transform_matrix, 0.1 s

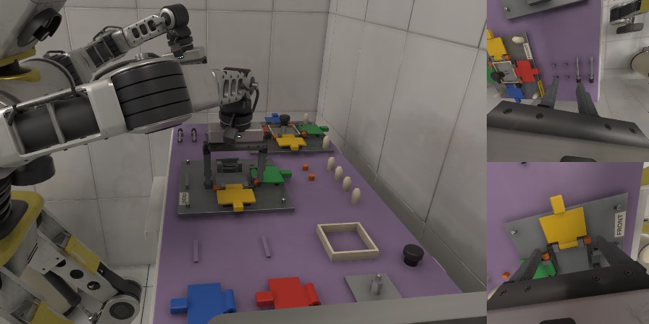R 463 -22 70, 0 0 -100, -100 0 0, 105. L 379 326 166, 21 -5 -98, -92 34 -21, 34. Base. Camera 378 -732 461, 13 89 -44, 99 -13 3
right matrix: 0.003 -1.000 0.000 0.463 -1.000 -0.003 0.000 -0.022 0.000 0.000 -1.000 0.070; gripper: 0.105
left matrix: -0.342 -0.916 0.210 0.379 -0.939 0.339 -0.049 0.326 -0.027 -0.214 -0.977 0.166; gripper: 0.034
base: 0.000 0.000 0.000

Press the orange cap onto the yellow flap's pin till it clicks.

left matrix: -0.183 -0.977 0.111 0.378 -0.983 0.183 -0.018 0.364 -0.003 -0.112 -0.994 0.136
